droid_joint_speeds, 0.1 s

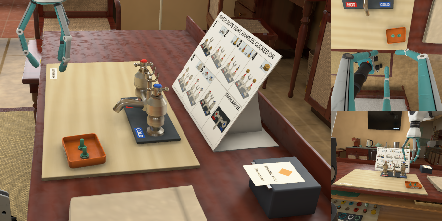R joints 54 81 -57 115 -97 89 -23, 388 -365 236, 0 0 -100, -58 -82 0, 60, tips 0 -36 199, 32 18 200, -32 18 200. Torso joints 436. Base. Camera 298 -1375 626, 31 83 -45, 94 -33 6

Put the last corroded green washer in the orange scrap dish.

done
